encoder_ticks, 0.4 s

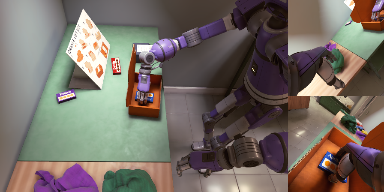R joints 69 17 -49 54 76 -63 -60, 569 -59 819, 0 0 -100, 25 97 0, 63, tips 15 8 125, 21 85 126, 4 86 125, -13 86 122. L joints 75 90 -64 101 89 -40 -13, 470 454 1009, 9 11 -99, -94 35 -5, 76, tips 15 -1 124, 21 -92 125, 4 -93 125, -12 -93 122. Torso joints 478. Base. Camera 729 719 1773, -12 -63 -77, -99 12 6
2832,2242,1489,2658,2914,1327,1365,63,15,8,125,21,85,126,4,86,125,-13,86,122,2896,3077,1323,3193,3059,1588,1902,76,15,-1,124,21,-92,125,4,-93,125,-12,-93,122,478,0,0,2048

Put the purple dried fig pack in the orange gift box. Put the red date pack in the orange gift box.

2832,2245,1489,2668,2912,1323,1372,69,15,4,125,21,89,126,4,88,125,-13,89,122,2896,3077,1323,3193,3059,1588,1902,76,15,-2,124,21,-92,125,4,-92,125,-12,-93,122,478,0,0,2048
